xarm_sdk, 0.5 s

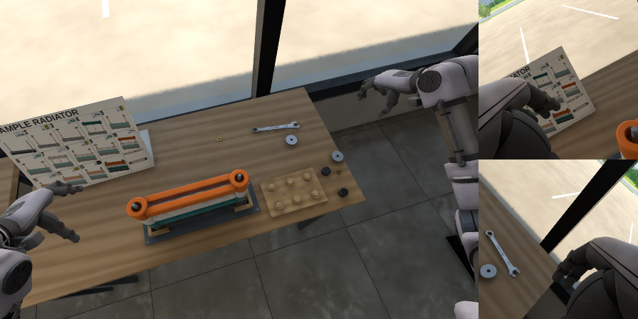R 539 -542 311, 0 0 -100, 97 25 0, 60, tips 15 9 124, 24 84 125, 5 84 125, -11 40 66, -27 37 60. L 450 309 335, 0 -20 -98, -100 0 0, 96, tips 15 12 123, 26 -105 124, 5 -106 125, -16 -106 122, -40 -102 103. Base. Head -17 64. Camera 219 -19 874, 42 -13 -90, -30 -96 0
right.set_servo_cartesian([539.3, -542.0, 311.3, -179.9, 0.2, 104.8])
right.set_gripper_position(533)
right.move_thumb(15.0, 9.3, 124.2)
right.move_index(23.9, 84.5, 125.3)
right.move_middle(5.0, 84.4, 125.3)
right.move_ring(-11.3, 40.2, 65.7)
right.move_little(-26.9, 37.0, 59.8)
left.set_servo_cartesian([449.9, 309.5, 335.5, -179.9, -11.4, -89.9])
left.set_gripper_position(850)
left.move_thumb(15.0, 12.0, 123.1)
left.move_index(25.9, -105.4, 124.4)
left.move_middle(5.0, -106.2, 125.3)
left.move_ring(-16.1, -106.3, 121.7)
left.move_little(-39.7, -102.0, 103.2)
base.move(0.0, 0.0, 0.0)
head.move(-17.2, 64.2)

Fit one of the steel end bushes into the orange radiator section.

right.set_servo_cartesian([539.1, -540.7, 310.5, -179.9, 0.2, 104.8])
right.set_gripper_position(536)
right.move_thumb(15.0, 9.2, 124.2)
right.move_index(24.0, 84.8, 125.3)
right.move_middle(5.0, 84.7, 125.3)
right.move_ring(-11.5, 40.0, 65.6)
right.move_little(-27.1, 36.9, 59.8)
left.set_servo_cartesian([449.8, 310.7, 335.7, -179.9, -11.4, -89.9])
base.move(1.6, -14.9, 0.2)
head.move(-17.1, 64.2)
